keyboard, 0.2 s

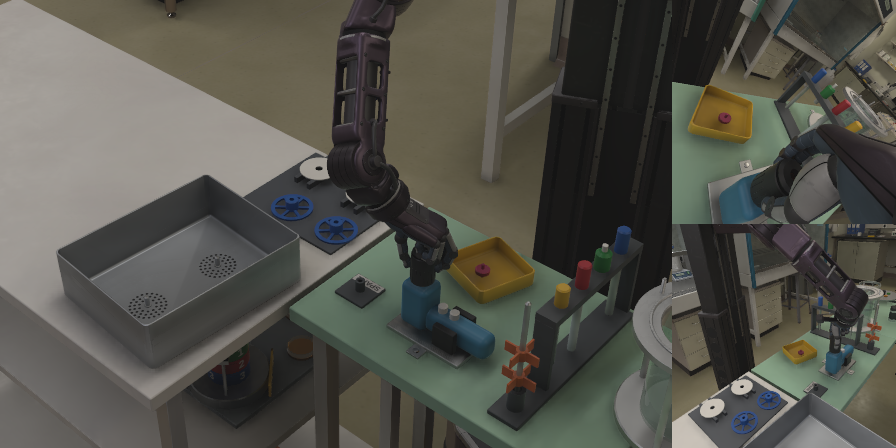R 118 1040 1253, 0 100 1, 100 0 -7, 29, tips 13 19 104, 21 60 105, 5 61 105, -8 34 52, -17 33 47. Base. Camera 1164, 0 61 79, 100 1 0

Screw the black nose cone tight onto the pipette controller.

> r1 e24 x15 thumb 0 4 -3 index -1 -2 -1 middle 0 -2 -1 ring 0 0 -1 little 0 0 -1
